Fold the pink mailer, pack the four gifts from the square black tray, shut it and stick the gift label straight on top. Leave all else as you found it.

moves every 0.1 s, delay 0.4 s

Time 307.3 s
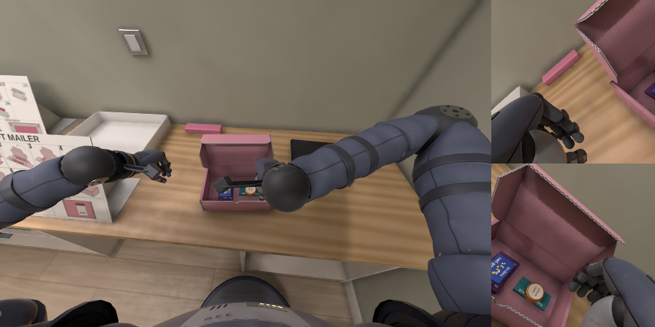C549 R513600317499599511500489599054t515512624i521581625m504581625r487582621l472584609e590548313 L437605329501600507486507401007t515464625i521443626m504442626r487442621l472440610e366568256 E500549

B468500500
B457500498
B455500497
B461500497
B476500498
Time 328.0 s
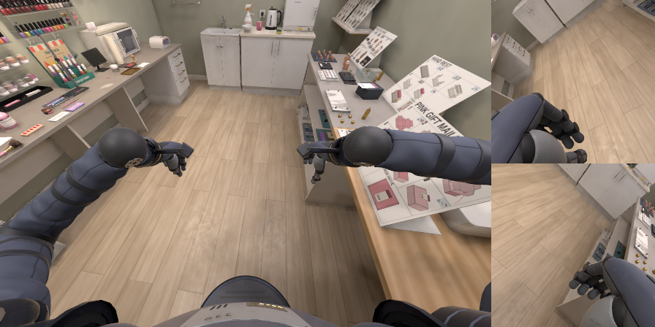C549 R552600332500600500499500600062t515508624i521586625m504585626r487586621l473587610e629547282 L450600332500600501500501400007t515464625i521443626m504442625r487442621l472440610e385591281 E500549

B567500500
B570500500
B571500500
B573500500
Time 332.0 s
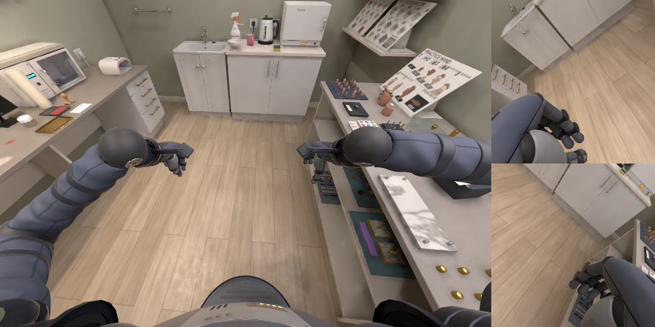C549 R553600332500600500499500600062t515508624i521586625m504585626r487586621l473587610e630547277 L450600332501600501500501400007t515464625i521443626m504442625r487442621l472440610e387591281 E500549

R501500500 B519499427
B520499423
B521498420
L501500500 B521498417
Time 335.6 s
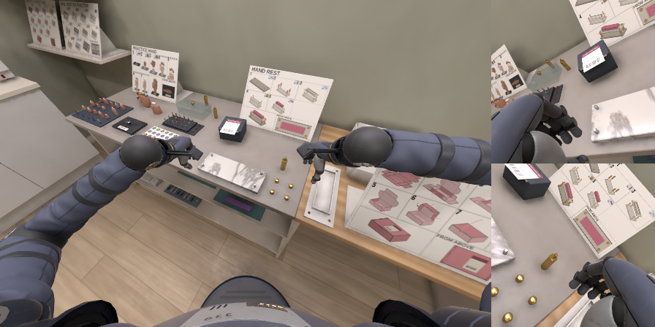C549 R552600332500600500499500600062t515508624i521586625m504585626r487586621l473587610e629547278 L457605348504597523494523403024t515473625i521433626m504433625r487433621l473432610e390598277 E500549

L519516545522506497500
L517516541520506497500
L515515538519505497500
L512514532517504497500
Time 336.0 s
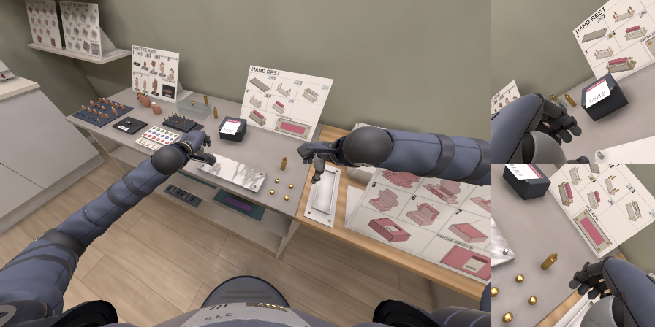C549 R552600332500600500499500600062t515508624i521586625m504585626r487586621l473587610e629547278 L466611370511586550487551415026t515473625i521432626m504433626r487432621l473430610e397606277 E500549

L510514525514503498500
L507513520512502498500
L505512516511501497500
L504510513510500497500
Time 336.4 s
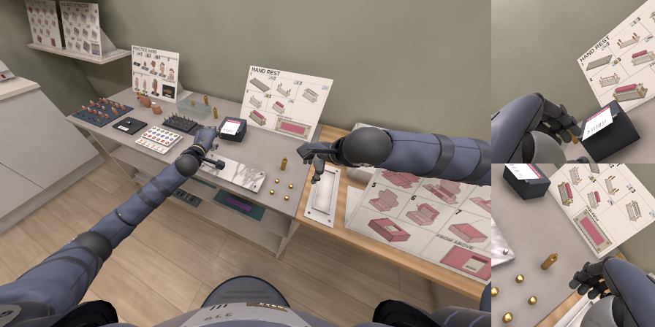C549 R552600332500600500499500600062t515508624i521586625m504585626r487586621l473587610e629547278 L473617388519568571484573434026t515474625i521432626m504433626r487432621l473430610e411616277 E500549

L503510509507500498500
L502507504
L500503501
L499499500501499499500
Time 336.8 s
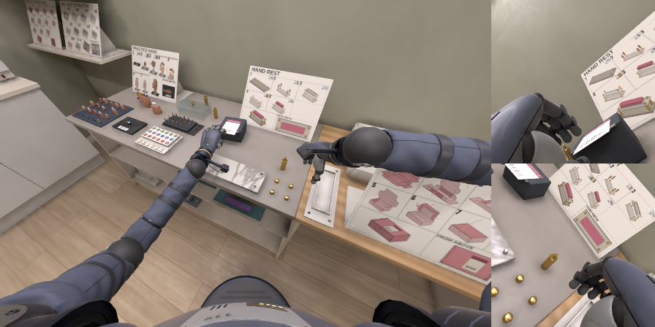C549 R552600332500600500499500600062t515508624i521586625m504585626r487586621l473587610e629547278 L476621397523554581485584448026t515474625i521432626m504433626r487432621l473430610e430625273 E500549

hold
L501500500500500500500
hold
hold
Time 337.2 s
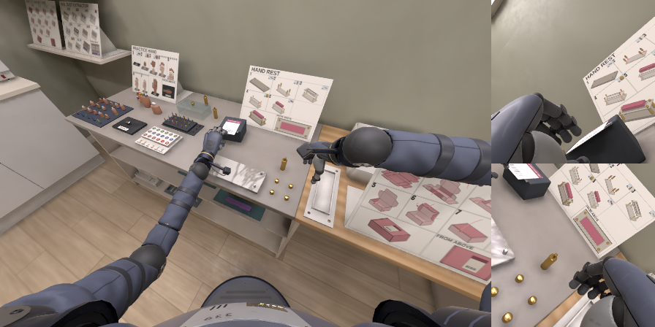C549 R552600332500600500499500600062t515508624i521586625m504585626r487586621l473587610e629547278 L476624399524550583486586452026t515474625i521432626m504433626r487432621l473430610e437626272 E500549

L499499500
hold
L501500504
L504500510
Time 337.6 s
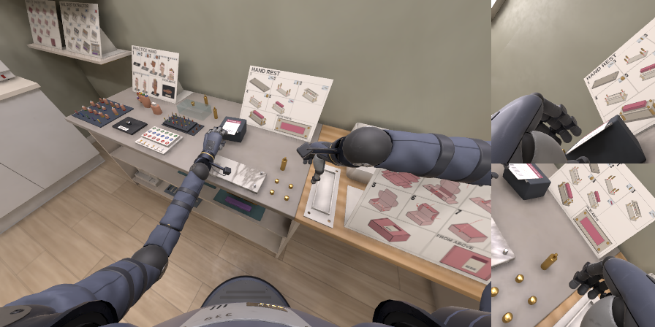C549 R552600332500600500499500600062t515508624i521586625m504585626r487586621l473587610e629547278 L476624399524550583486587452026t515474625i521432626m504433626r487432621l473430610e437627272 E500549

L505500515500499500500
L505501517
L505501516
L504500513
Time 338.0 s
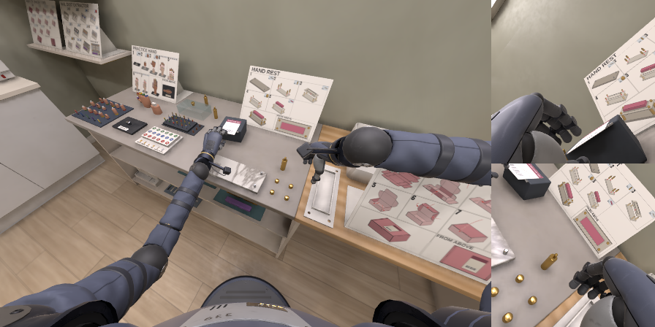C549 R552600332500600500499500600062t515508624i521586625m504585626r487586621l473587610e629547278 L477624400524550583486587452026t515474625i521432626m504433626r487432621l473430610e438626274 E500549

L503499511
L502500509
L502500506
hold
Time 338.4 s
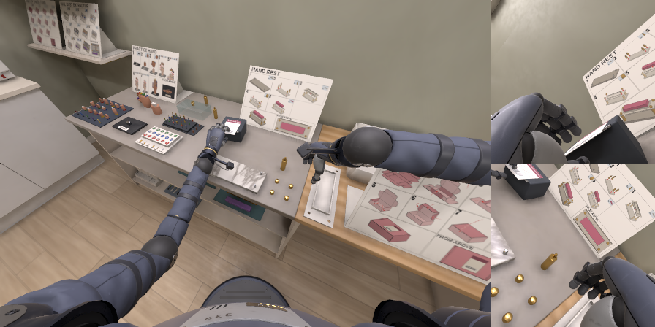C549 R552600332500600500499500600062t515508624i521586625m504585626r487586621l473587610e629547278 L479624407523550583487587452026t515474625i521432626m504433626r487432621l473430610e445623279 E500549

L500499501
hold
hold
hold
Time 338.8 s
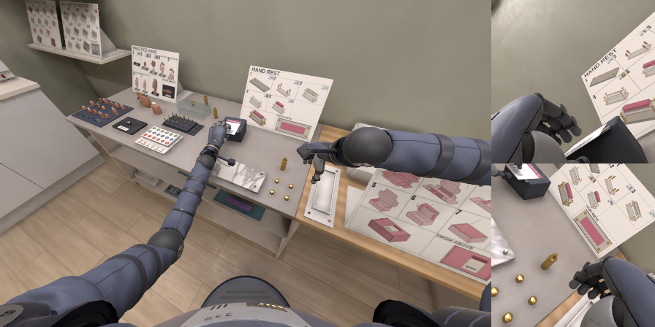C549 R552600332500600500499500600062t515508624i521586625m504585626r487586621l473587610e629547278 L480624410523550583487586452026t515474625i521432626m504433626r487432621l473430610e447621282 E500549

hold
L499501500
hold
L499500500
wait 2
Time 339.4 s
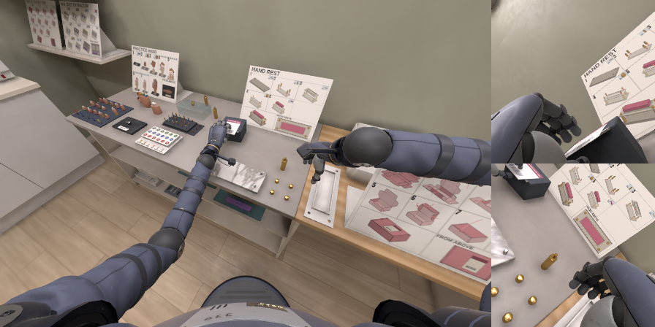C549 R552600332500600500499500600062t515508624i521586625m504585626r487586621l473587610e629547278 L480624410523550583487587452026t515474625i521432626m504433626r487432621l473430610e447621282 E500549

Lt500494500i500506500m500505500r500504500l500504500
Li500507500r500505500l500505500
Lt500494500i500507500m500506500r500505500l500505499
Lt500494500i500507500m500506500r500505500l500506499
L500500500t500495500i500507500m500506500r500505500l500505500
Lt500494499i500507499m500506499r500505500l500504500
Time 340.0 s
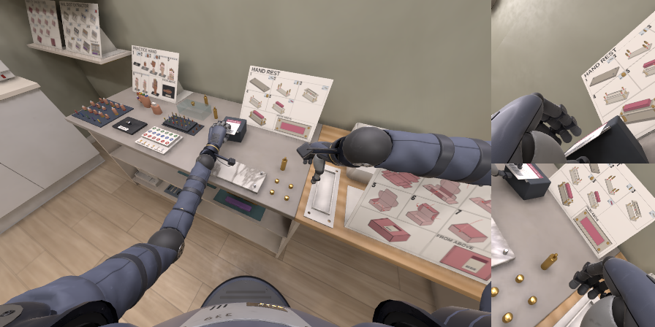C549 R552600332500600500499500600062t515508624i521586625m504585626r487586621l473587610e629547278 L480624410523550583487587452021t515471625i521435626m504435626r487434622l473432610e447621282 E500549

Lt500494499i500507499m500506499r500505500l500504500
Lt500495500i500504500m500505500r500505500l500505500
Lt500501500i500502499m500505500r500505500l500505500
Lt501493497i499506497m501501499r500508500l500508500
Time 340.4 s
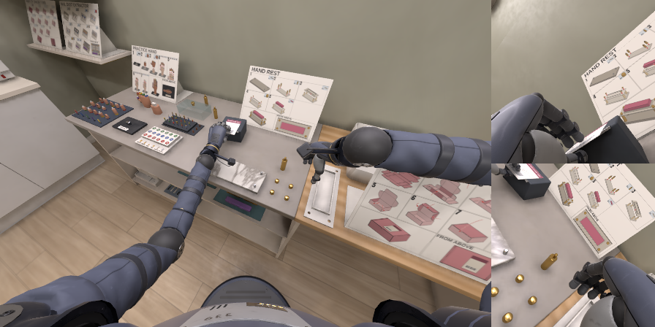C549 R552600332500600500499500600062t515508624i521586625m504585626r487586621l473587610e629547278 L480624410523550583487587452006t515464625i521444626m504442626r487440622l473439609e447621282 E500549

Lt502484493i499509495m501502497r500506500
Lt502476490i499510495m501503497
Lt502479491r501504498
Lt502481493i499513495m500504499r501506497l500501500
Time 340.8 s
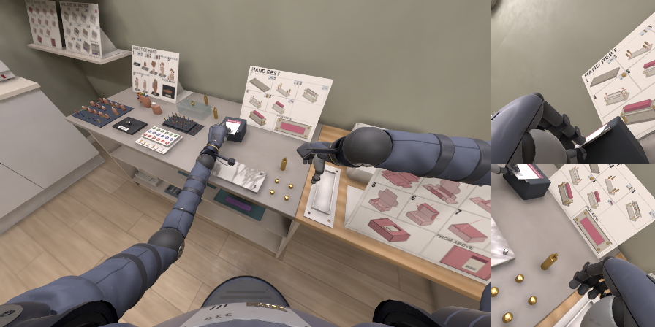C549 R552600332500600500499500600062t515508624i521586625m504585626r487586621l473587610e629547279 L480624410523550583487587452001t515464625i521447626m503447626r487446622l472444609e447621282 E500549

Lt502482493
hold
hold
hold
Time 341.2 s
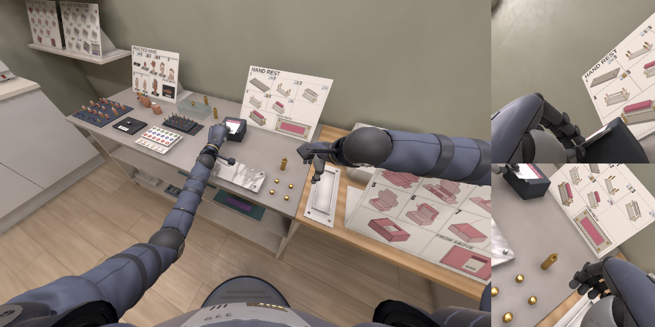C549 R552600332500600500499500600062t515508624i521586625m504585626r487586621l473587610e629547279 L480623411523550584487587452000t515459623i521447626m504447624r487449622l472450609e447621282 E500549

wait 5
L500501500
L500499500
L500495500
L500491500
L500487499
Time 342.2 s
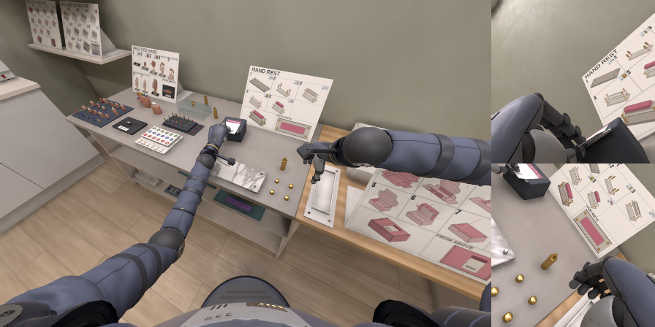C549 R552600332500600500499500600062t515508624i521586625m504585626r487586621l473587610e629547279 L480623411523550584486587452000t515460624i522448626m504447625r486449622l472450609e447621282 E500549

L499484498
L499480497
L499477496t502484493i497513494m500505497r501500500
L498473493e468492506
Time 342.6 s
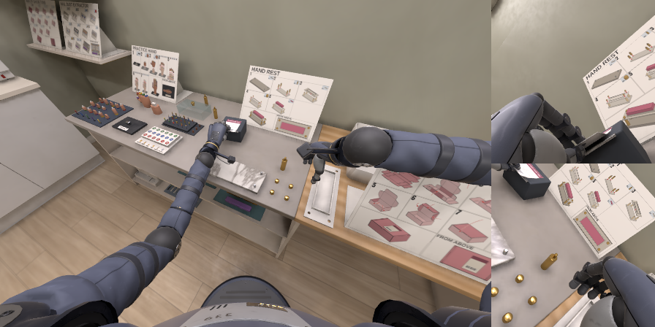C549 R552600332500600500499500600062t515508624i521586625m504585626r487586621l473587610e629547278 L480620411523550583487587452000t515458623i522448626m504447625r487453621l472450609e443621283 E500549

L496471489e463490505
L494471483e462489501
L494472476e464490496
L496479466500502500500e464494488
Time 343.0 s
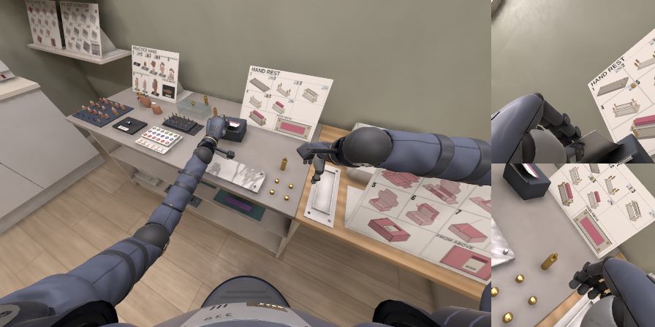C549 R552600332500600500499500600062t515508624i521586625m504585626r487586621l473587610e629547278 L479610409523550583487587452000t514458623i520448626m504447625r488454620l472450609e433618285 E500549

L497486457500504500500e462497481
L497490446499508500500e457497473
L498491437499511500500e454493467
L499493432499512501500t504485494e454489464
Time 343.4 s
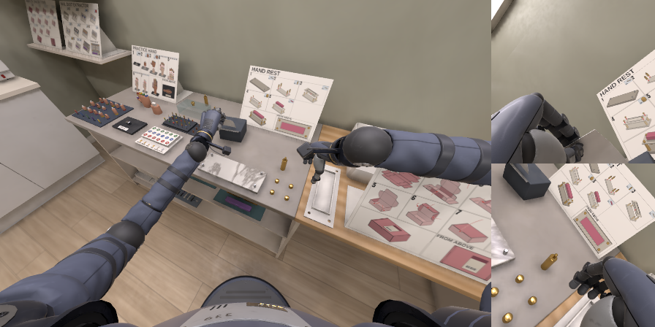C549 R552600332500600500499500600062t515508624i521586625m504585626r487586621l473587610e629547278 L477599398524550583486587452000t514458623i519448625m504447625r488454620l472450609e417615283 E500549

L499494431499513501500e456486462
L499495432499514500500e459483461
L499494434499514500500e463480460
L500495439500513501500e469480462
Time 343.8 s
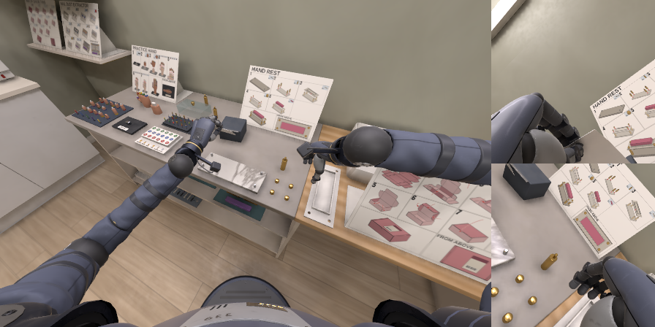C549 R552600332500600500499500600062t515508624i521586625m504585626r487586621l473587610e629547278 L477595372534551579479586453000t514458623i519448625m504447625r488454620l472450609e399612270 E500549

L500496448500511500500e476482467
L500497469500507500500e486488480
hold
L500500500
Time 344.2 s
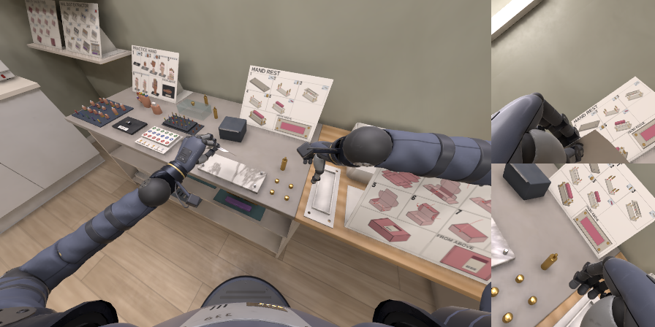C549 R552600332500600500499500600062t515508624i521586625m504585626r487586621l473587610e629547278 L477593344548553570470585457000t514458623i519448625m504447625r488454620l472450609e383604253 E500549

hold
hold
B499500500
B490500500
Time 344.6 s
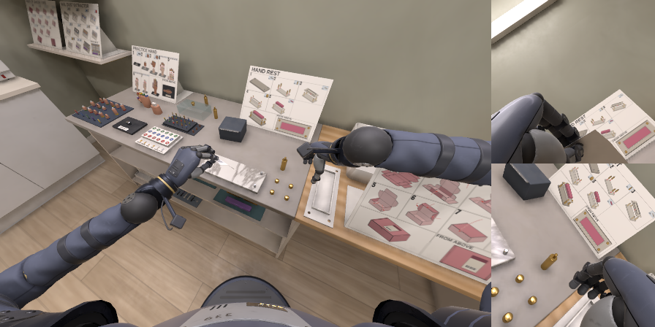C549 R552600332500600500499500600062t515508624i521586625m504585626r487586621l473587610e629547278 L477592336552553567467585458000t514458623i519448625m504447625r488454620l472450609e379601248 E500549

B475500500
L500498497500500500500 B463500500
B460500499
B467500499
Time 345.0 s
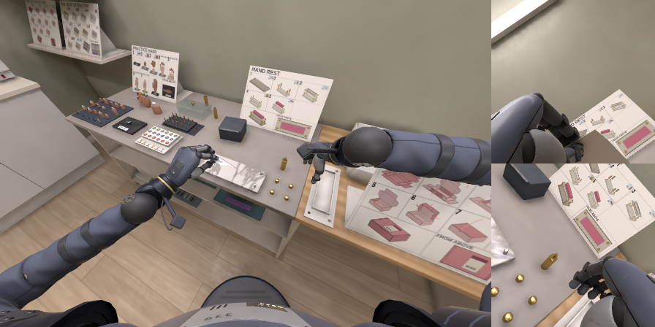C549 R552601332500600499499501600062t515508624i521586625m504585626r487586621l473587610e629547277 L477593335552553567467585458000t514458623i519448625m504447625r488454620l472450609e379601247 E500549

B482500499
B495500498
B501500494
B501500488
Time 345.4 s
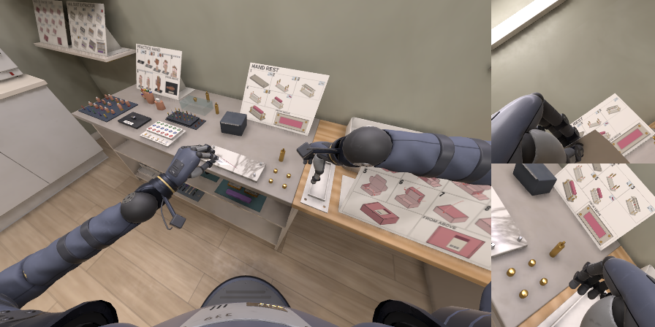C548 R552600333500600501499499600062t515508624i521586625m504585626r487586621l473587610e629547280 L477592336552553567467585459000t514458623i519448625m504447625r488454620l472450609e379601250 E500549

B500500482
B500500477
L501500500 B500500472
B500500467
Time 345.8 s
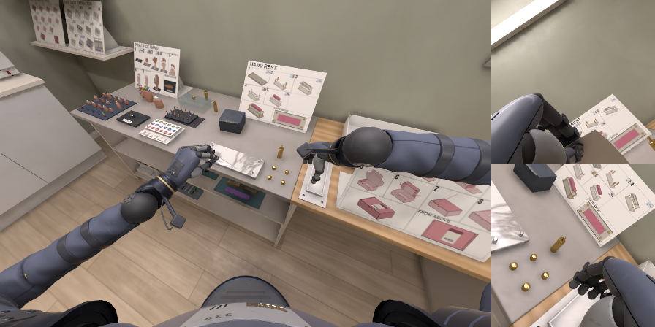C549 R552601332500600499499501600062t515508624i521586625m504585626r487586621l473587610e629547277 L477592336552553567467585458000t514458623i519448625m504447625r488454620l472450609e379601247 E500549

Lt504486494 B500500461
R501499499 B500500456
B500500451
R501500499 B500500447
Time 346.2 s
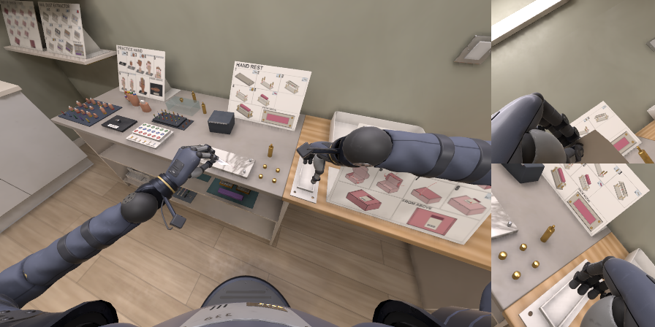C549 R552600332500600500499500600062t515508624i521586625m504585626r487586621l473587610e629547278 L477592336552553567467585458000t514458623i519448625m504447625r488454620l472450609e379601248 E500549

B500500443
L501500500 B500500439
B500500435
B500500431
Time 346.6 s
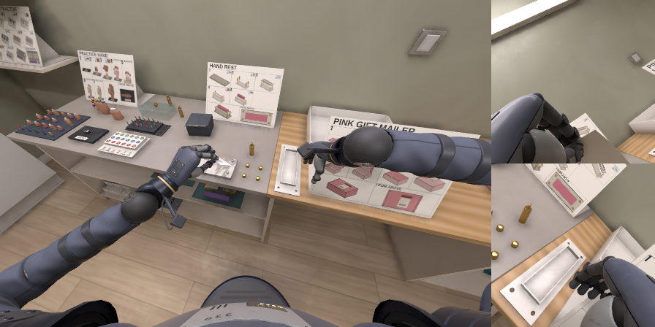C549 R553600332500600500499500600062t515508624i521586625m504585626r487586621l473587610e628547281 L477592336552553567467585458000t514458623i519448625m504447625r488454620l472450609e379601246 E500549

B500500428
B500500425
B500500422
B500500420
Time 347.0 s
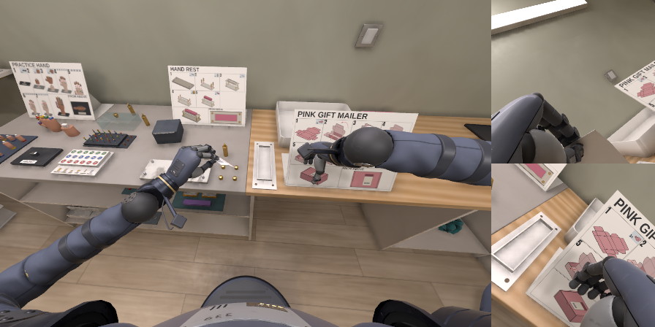C549 R553600332500600500499500600062t515508624i521586625m504585626r487586621l473587610e629547278 L477592336552553567467585458000t514458623i519448625m504447625r488454620l472450609e380601248 E500549

B500500418
R501500500 B500500416
B500500414
B500500413
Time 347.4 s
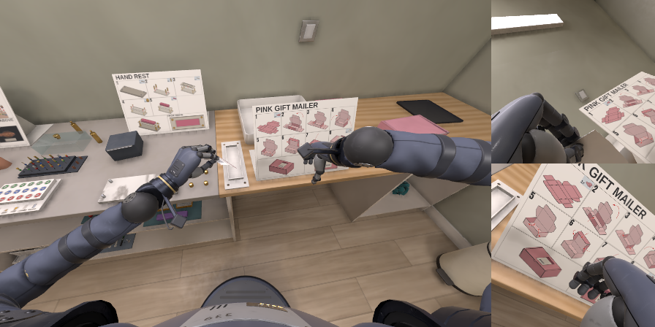C549 R553600332500600500499500600062t515508624i521586625m504585626r487586621l473587610e629547278 L477592336552553567467585458000t514458623i519448625m504447625r488454620l472450609e380601248 E500549

B500500413
B500500413
Lt504487495 B500500412
B500500412
